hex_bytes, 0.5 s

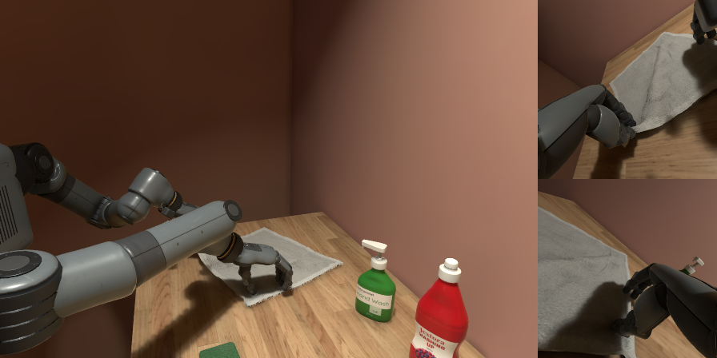R -8 493 696, 19 98 6, 92 -20 33, 49, tips 17 15 124, 27 80 125, 6 80 124, -16 81 121. L -187 472 844, 3 100 2, -79 4 -61, 0, tips 15 -36 124, 24 -51 125, 6 -51 125, -13 -48 121. Camera 1427, 0 32 95, 100 0 0

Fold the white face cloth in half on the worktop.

4F08F28398037D68C578D7F17FE801800800800800800800800800800ACAA077788117ED620FFF800800800800800800800800800800800800
